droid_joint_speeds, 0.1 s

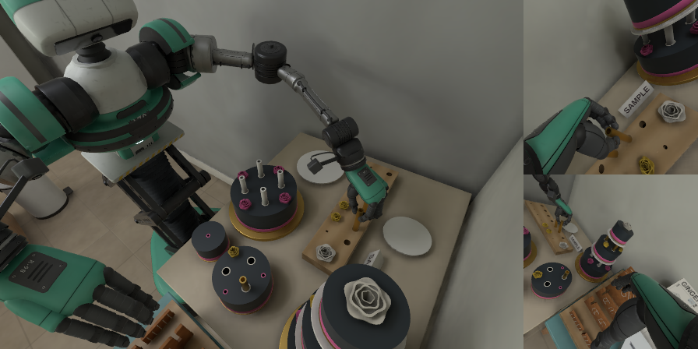R joints 57 60 -19 108 74 -90 6, 519 -294 314, 1 0 -100, 91 41 1, 96, tips 15 -12 123, 21 106 124, 4 106 125, -13 107 122, -28 104 102. L joints 90 34 -92 63 73 -46 22, 703 188 107, 0 0 -100, -97 24 0, 8, tips 15 -33 124, 24 -57 125, 6 -56 125, -10 -40 65, -21 -39 58. Torso joints 222. Base. Camera 796 -237 678, -49 50 -71, 78 62 -11

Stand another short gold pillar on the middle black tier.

[0.00, 0.00, 0.00, 0.00, 0.00, 0.00, 0.00, 0.00, 0.000, 0.000, 0.000, 0.000, 0.000, 0.000, 0.000, 0.000, 0.000, 0.000, 0.000, 0.000, 0.000, 0.000, 0.000, 0.15, 0.06, 0.09, 0.15, 0.02, -0.23, 0.03, 1.00, 0.000, 0.000, 0.000, 0.000, 0.000, 0.000, 0.000, 0.000, 0.000, 0.000, -0.005, -0.016, 0.000, 0.000, 0.000, 0.000, 0.000, 0.000, 0.00]
